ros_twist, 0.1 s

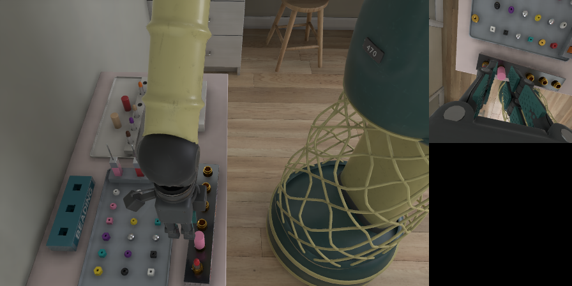R 683 162 176, 0 0 -100, -41 -91 0, 22. Camera 716 446 796, -20 -57 -79, -94 34 0

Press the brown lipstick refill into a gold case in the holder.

twist: {linear: {x: 0.037, y: -0.217, z: 0.034}, angular: {x: 0.00, y: 0.00, z: 0.00}}
gripper: {position: 0.022}
